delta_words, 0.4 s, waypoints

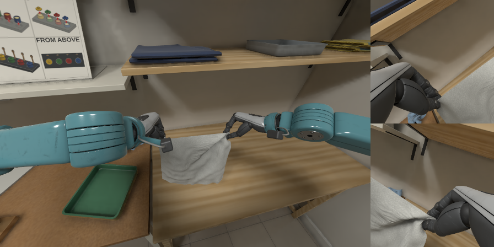R 152 313 328, -46 88 8, -30 -24 92, 0, tips 17 42 125, 22 51 126, 7 46 124. L -75 279 278, 20 94 26, 6 25 -97, 0, tips 12 -41 124, 21 -46 124, 4 -47 125. Base. Head -12 38. Camera 632, 0 62 79, 100 0 0

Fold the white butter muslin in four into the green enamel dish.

R left 10 down 1 away 43 tipaway 0 open 1t501530485i496477489m498493495 L left 9 down 3 away 43 tipaway 0t507470485i497518491m501511494 E499500
